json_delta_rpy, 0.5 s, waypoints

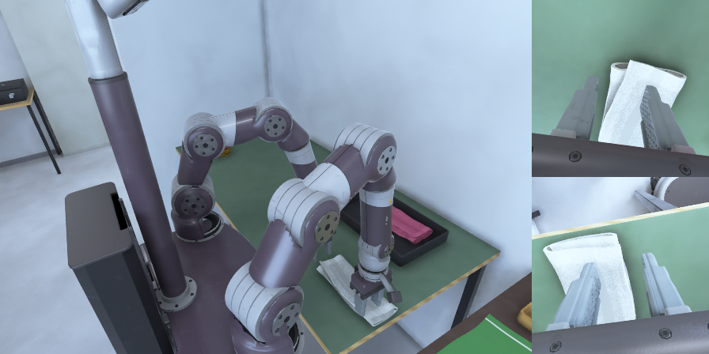R 384 -127 859, 1 0 -100, -100 1 -1, 45. L 391 93 862, 5 -2 -100, 100 0 5, 45. Base. Camera -87 -533 1629, 38 77 -52, 87 -48 -7

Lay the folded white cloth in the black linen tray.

{"right": {"position": {"x": 20.7, "y": 0.1, "z": 3.4}, "rotation": {"roll": -0.3, "pitch": 4.7, "yaw": -12.0}}, "left": {"position": {"x": 15.1, "y": -0.5, "z": 3.6}, "rotation": {"roll": 0.0, "pitch": 3.5, "yaw": 12.1}}}
